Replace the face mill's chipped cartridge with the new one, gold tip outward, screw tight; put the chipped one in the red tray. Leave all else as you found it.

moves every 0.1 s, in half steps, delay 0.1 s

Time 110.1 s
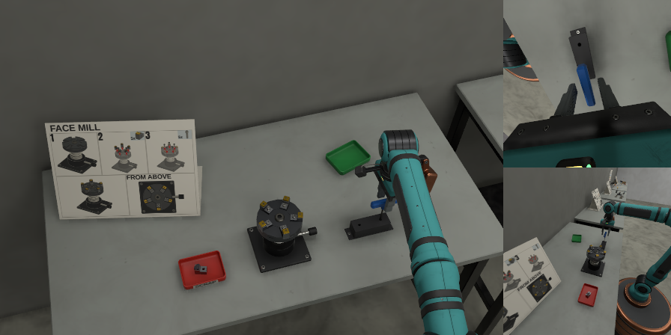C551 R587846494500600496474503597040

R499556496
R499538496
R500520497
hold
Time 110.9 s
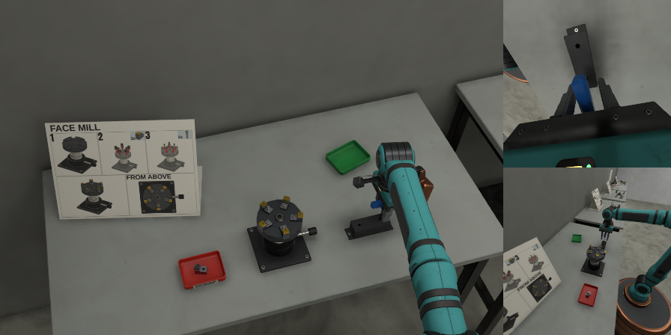C551 R587854493500600496474504597029

hold
R499496498
R500478497503500500500
R500456497
R499434496506500501500
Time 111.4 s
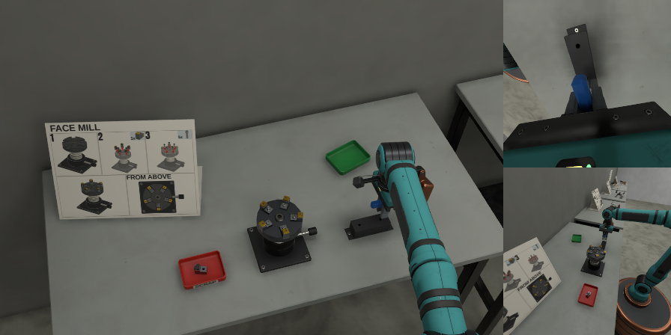C551 R587854493500600496474504597015

R499428496506500501500
R499438496
R500454497503500500500
R500474497
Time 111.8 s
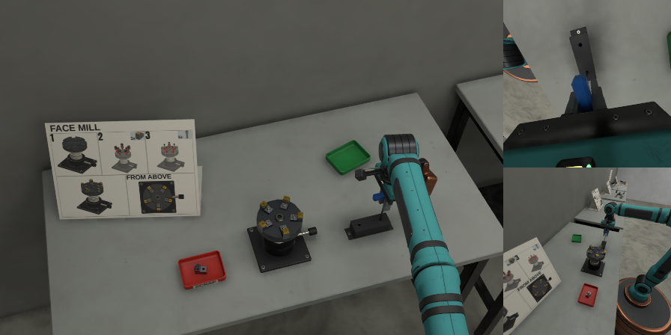C551 R587843493500600499474501597015

hold
R500494497
hold
hold
R483478498502496499500
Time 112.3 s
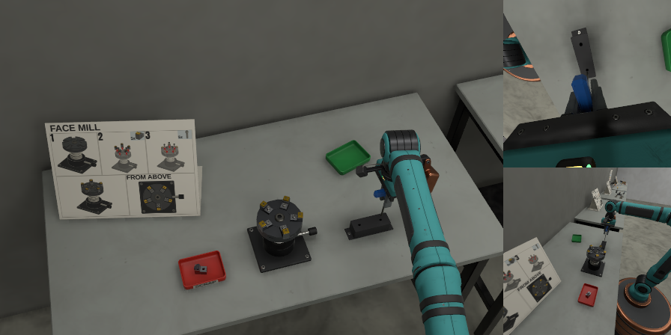C551 R587840493500600500474500597015

R461458495502490499500
R427436490500480500500
R403426486500474500500
R385418485498470501500
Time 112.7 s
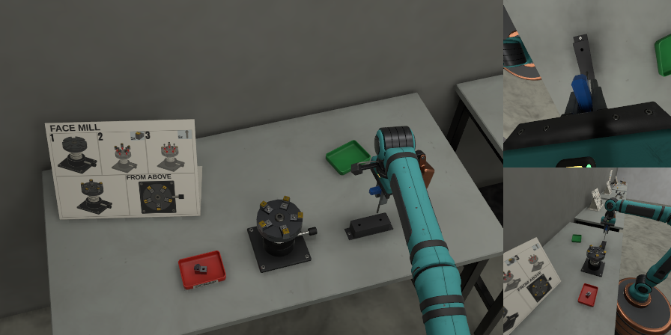C551 R579833492501600500468500595015

R377416484500468503500
R371414483500466503500
R369416484500466503500
R365420482500466503500
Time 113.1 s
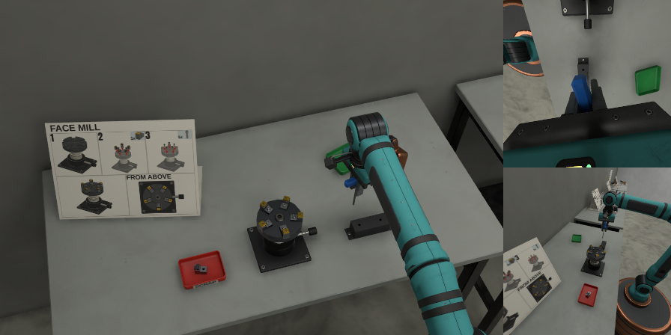C551 R562821490501600500453500588015

R363428482498464501500
R357446481498462501500
R354462481498462501500
R354480481500462503500
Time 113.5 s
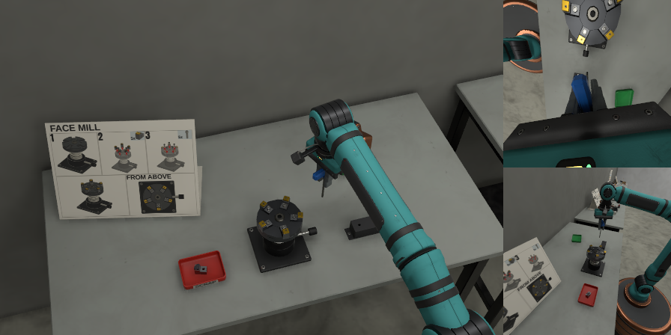C551 R539809488501600500436500577015

R357488481500464503500
R373498482500468503500
R392506484500472503500
R431518490500482503500
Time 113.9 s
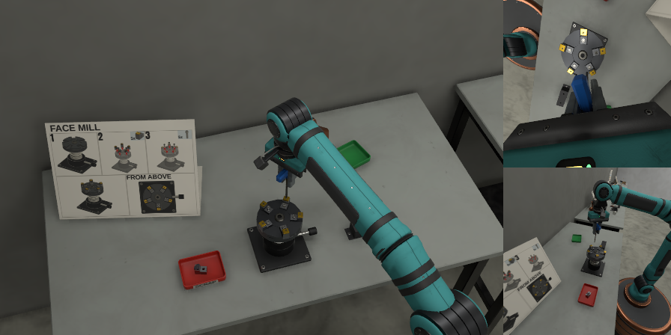C551 R515807485501600500421500561015

R465524494
R489522496500496500500
R498510497500498500500
R500502497
